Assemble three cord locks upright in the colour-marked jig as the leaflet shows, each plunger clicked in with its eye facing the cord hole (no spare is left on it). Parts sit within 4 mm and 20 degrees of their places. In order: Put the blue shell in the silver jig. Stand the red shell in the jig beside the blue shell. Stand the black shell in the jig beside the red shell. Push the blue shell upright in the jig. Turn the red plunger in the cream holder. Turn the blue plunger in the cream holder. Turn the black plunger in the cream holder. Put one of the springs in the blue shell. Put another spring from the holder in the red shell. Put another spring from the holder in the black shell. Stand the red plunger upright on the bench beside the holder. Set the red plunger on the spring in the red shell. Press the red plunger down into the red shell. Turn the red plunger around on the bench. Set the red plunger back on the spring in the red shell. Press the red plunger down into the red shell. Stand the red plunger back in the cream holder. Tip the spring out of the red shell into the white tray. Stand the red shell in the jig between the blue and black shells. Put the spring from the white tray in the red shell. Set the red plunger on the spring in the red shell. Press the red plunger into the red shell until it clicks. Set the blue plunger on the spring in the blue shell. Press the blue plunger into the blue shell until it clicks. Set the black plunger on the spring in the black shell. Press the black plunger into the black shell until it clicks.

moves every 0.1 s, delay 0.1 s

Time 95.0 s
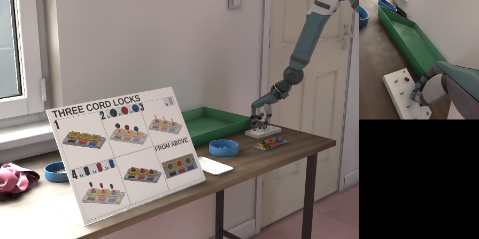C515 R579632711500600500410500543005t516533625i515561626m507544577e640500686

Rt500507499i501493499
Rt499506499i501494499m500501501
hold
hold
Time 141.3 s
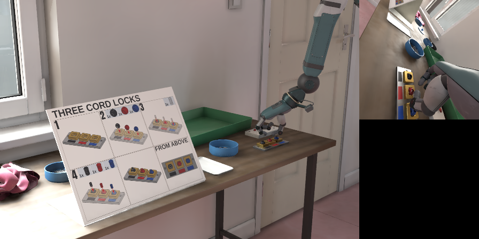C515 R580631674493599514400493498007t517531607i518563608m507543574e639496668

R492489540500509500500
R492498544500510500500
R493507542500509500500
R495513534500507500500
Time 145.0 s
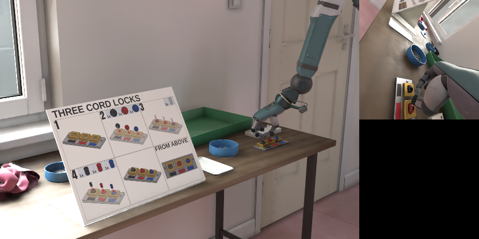C515 R573632667492599514401493491000t517536606i519551608m507543572e635499663

hold
R500500499
hold
Rm500500499
Rt500501500
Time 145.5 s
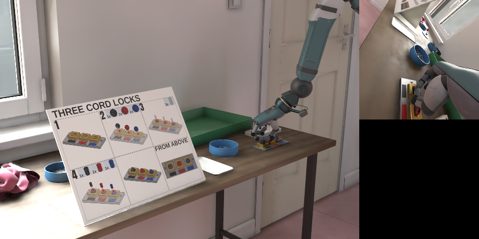C515 R573635665492599513401493491000t517536606i519551608m507543572e634501663

Rt500499500i500501500m500500501
Rt500497500i500503500m500500501
Rt500494501i499505500
Rt500493501i498511500m500500501
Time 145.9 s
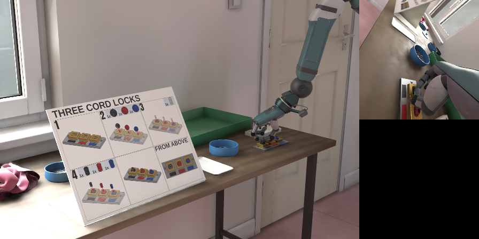C515 R573635665492599513401493491000t517535606i519553608m507543572e634501663

Rt500497500
Ri499507500m499500501
Rm499500501
R500498500
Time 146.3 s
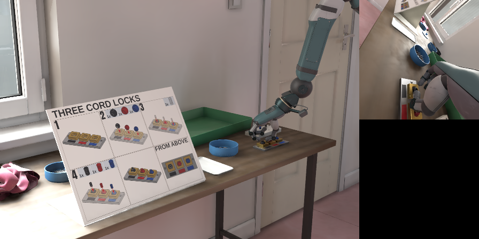C515 R573635665492599513401493491007t517530607i518562608m507543573e634501663

R500497500
R500494500
R500492501
R500490505501500500500
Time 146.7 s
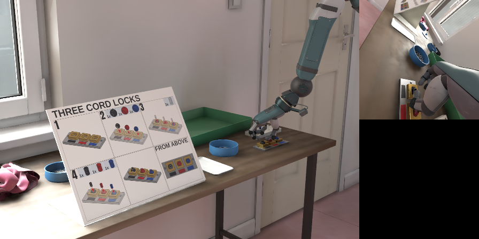C515 R573633665492599513401493491007t517531606i518563608m506543574e635499663

R500488512502500500500
R499483525505499500500
R499480538508499500500
R499485549509499499500
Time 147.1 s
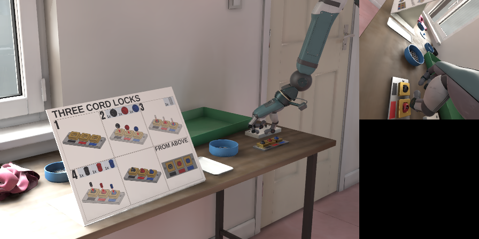C515 R572628671492598517401493490007t517531606i518563608m506543574e638496665

R499494554510500498500
R499506551509499498500
R499515545509499498500
R499519536507498499500
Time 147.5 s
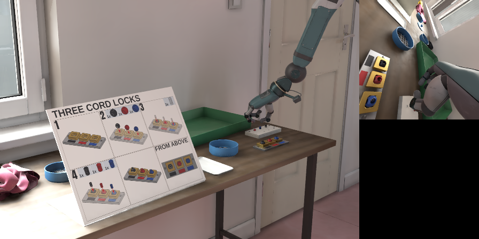C515 R572625692494595530401497489007t517531606i518563608m506543574e640495673

R500518527506499499500
R501514518504499499500
R500510510
R500506504501500500500
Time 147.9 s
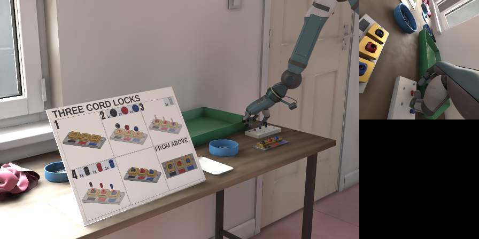C515 R571633704495592538401500486007t517531606i518563608m506543574e636503680

R500502502
hold
hold
R500504500
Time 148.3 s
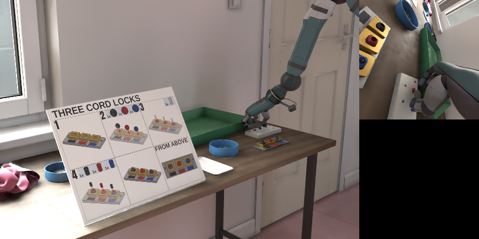C515 R571634705495592539401500486007t517531606i518563608m506543574e636503680

R500507500
R500507500
R500504500
R500502500
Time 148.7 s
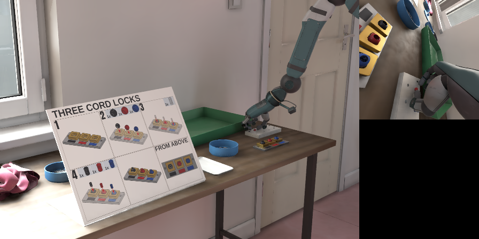C515 R571636705495592539401500487007t517531606i518563608m506543574e634505681

hold
hold
hold
Rt501505500i501495500
hold
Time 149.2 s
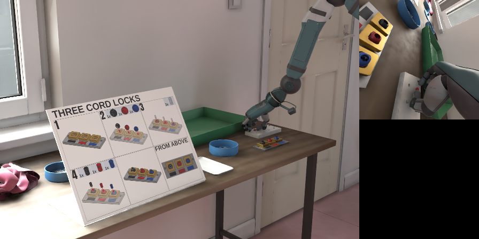C515 R571636705495592539401500487007t517531606i518563608m506543574e634505681

Ri501495500
Rt500502500i500495500
Ri500495500
Rt499496500i500495500
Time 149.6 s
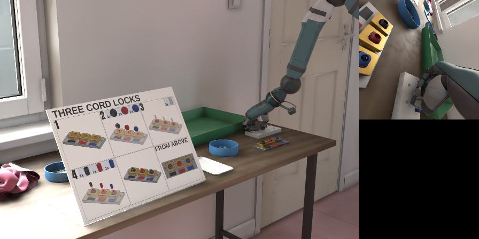C515 R571636705495592539401500487000t518536606i518557608m506543574e634505681

Rt500496500i501494499
Rt500499499i500499499
Rt500502499i500500499m500501499
Rm500501498
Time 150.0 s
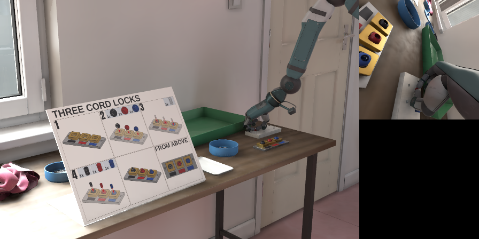C515 R571636705495592539401500487000t518533606i519553608m506543574e634505681

Rt500502500
Ri500499500m500500498
hold
Rt500501500
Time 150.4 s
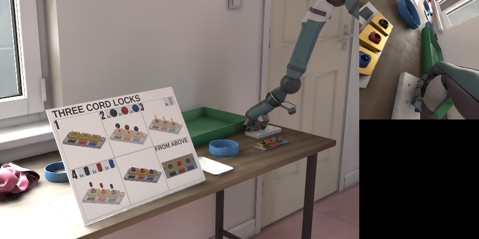C515 R571636705495592539401500487000t517535606i519554608m506544571e634505681

Rt500502500
hold
hold
Ri500499499
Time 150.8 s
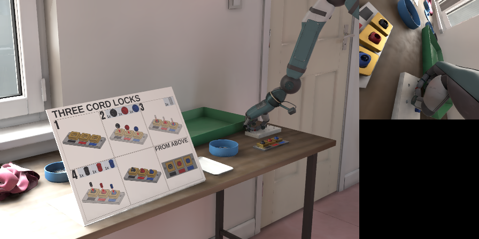C515 R571636705495592539401500487000t517535607i519554608m506544571e634505681

R501499499
R501497499
R500495500
R502490500498502501500i500499500
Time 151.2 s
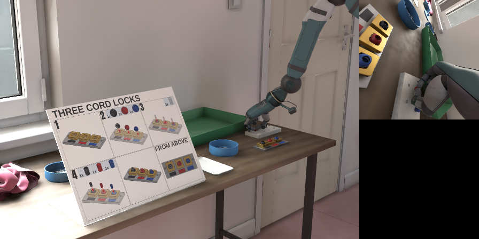C515 R572635705495592539401500486000t517536606i519554607m506544571e635504681

R505485500496506503500
R512486499491513507500
R518489499487519510500
R521492498484521511500i500498499
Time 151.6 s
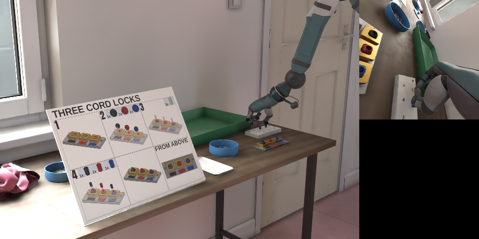C515 R576630704492596528401490504000t517536607i519553608m506544571e639499681

R522494498483522512500
R523496498482522513500
R524497498482522513500
R525499497482522513500
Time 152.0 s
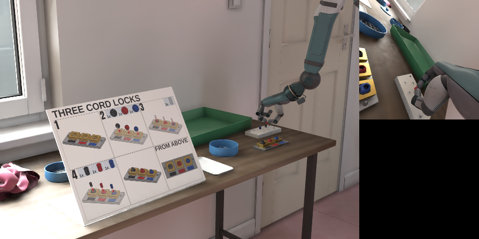C515 R584628702482598510409479536000t517535607i519553608m506544571e641497682

R525502497482521514500
R524504497482521514500
R523506497482520514500
R523508497481520515500
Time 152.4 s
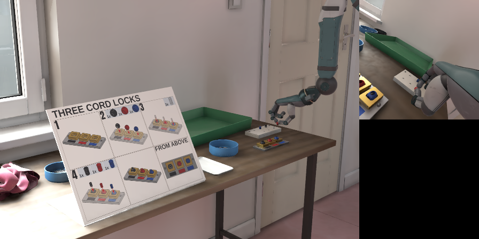C515 R594628700462592492430477567000t517535607i519553608m506544571e641499685

R522511497481519516500
R520512497482517515500
R518512497484515513500
R515512497486512511500
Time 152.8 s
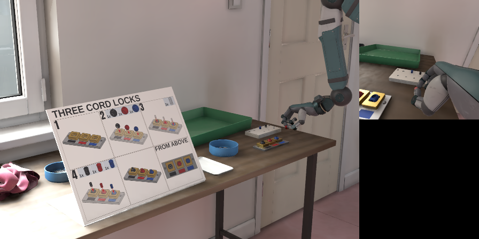C515 R603633698438576481458487590000t517535607i519553608m506544571e634512692

R512511498489510509500
R507511499493506506500
R504511500497503504500
R502507500499501502500
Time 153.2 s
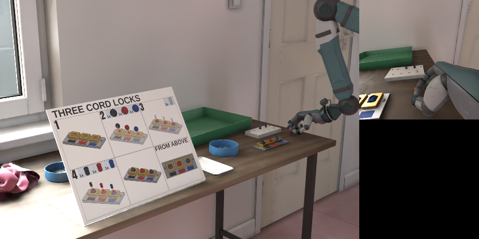C515 R606637698429567480468494594000t517535607i519553608m506544571e631522695

hold
hold
R500501500
R500503500
R500503500
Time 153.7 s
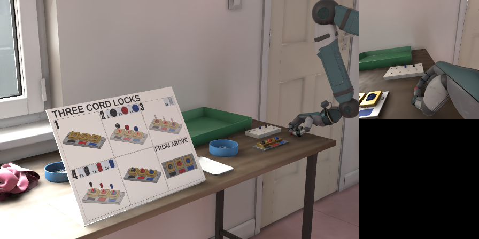C515 R606638698428567480468494595000t517535607i519553608m506544571e630524695

R500502500
hold
R500501500
R501501500
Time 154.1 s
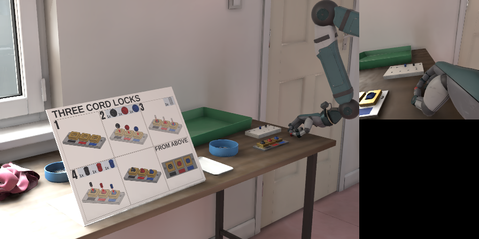C515 R606639697428567480468494595000t517535607i519553608m506544571e630524695

R501501501
hold
hold
R501500500
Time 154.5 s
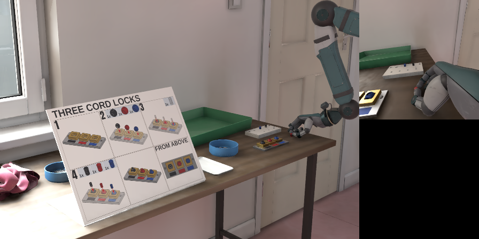C515 R606639698428567480468494595000t517535607i519553608m506544571e630525695

hold
hold
hold
Ri500499500
Rt499500500i500499500
